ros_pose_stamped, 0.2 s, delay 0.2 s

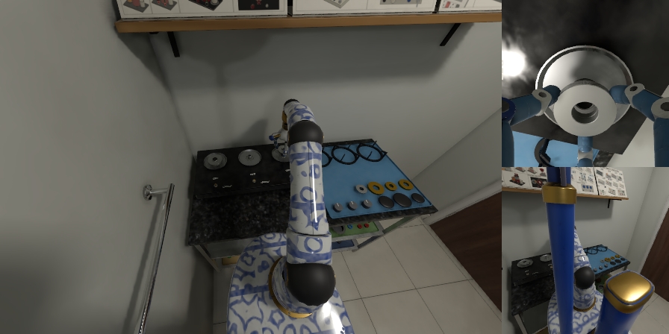R 660 -128 122, 0 -1 -100, 98 -21 1, 59, tips 0 -38 146, 32 18 146, -32 18 146. Base. Camera 17 141 761, 64 -9 -76, -13 -99 0
pose: {position: {x: 0.6596, y: -0.1282, z: 0.1218}, orientation: {x: 0.777, y: 0.629, z: -0.003, w: 0.007}}
gripper: {position: 0.0585}
thumb: {thumb_x: 0.0000, thumb_y: -0.0378, thumb_z: 0.1461}
index: {index_x: 0.0324, index_y: 0.0183, index_z: 0.1458}
middle: {middle_x: -0.0318, middle_y: 0.0184, middle_z: 0.1460}
base: {forward: 0.0000, left: 0.0000, turn_left: 0.000}

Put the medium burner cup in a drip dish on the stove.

pose: {position: {x: 0.6594, y: -0.1279, z: 0.1134}, orientation: {x: 0.777, y: 0.630, z: -0.003, w: 0.007}}
gripper: {position: 0.0439}
thumb: {thumb_x: 0.0000, thumb_y: -0.0265, thumb_z: 0.1435}
index: {index_x: 0.0180, index_y: 0.0097, index_z: 0.1414}
middle: {middle_x: -0.0168, middle_y: 0.0096, middle_z: 0.1415}
base: {forward: -0.0001, left: 0.0002, turn_left: 0.000}
